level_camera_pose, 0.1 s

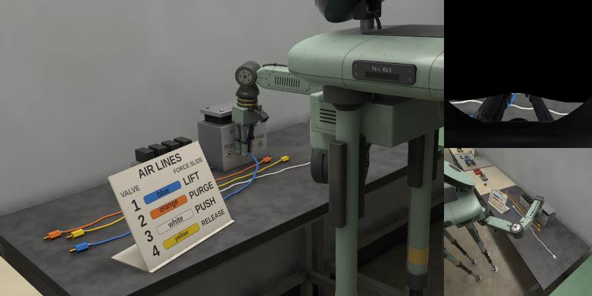R 41 525 1697, -9 99 10, 75 0 67, 19. Base. Camera 593, -2 29 96, 100 7 0
R510631674491599510575500567019 B500500500

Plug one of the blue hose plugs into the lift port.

R510631674492599510575500567036
